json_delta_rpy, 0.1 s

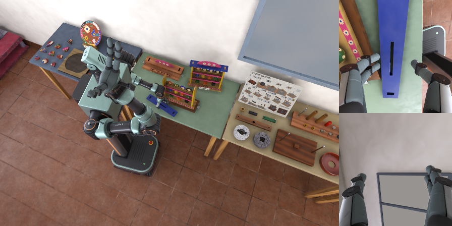R 321 -259 2087, 22 -31 93, 15 95 28, 126, tips 0 -75 146, 12 74 147, -12 74 147. L 246 322 805, 0 0 -100, -38 -92 0, 68, tips 0 43 146, 12 -42 146, -12 -42 146. Base. Camera 591 -562 2553, -13 42 -90, 97 25 -3

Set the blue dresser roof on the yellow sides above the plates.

{"right": {"position": {"x": -0.5, "y": 0.1, "z": 0.1}}, "left": {"position": {"x": -2.3, "y": 0.5, "z": -3.3}}}
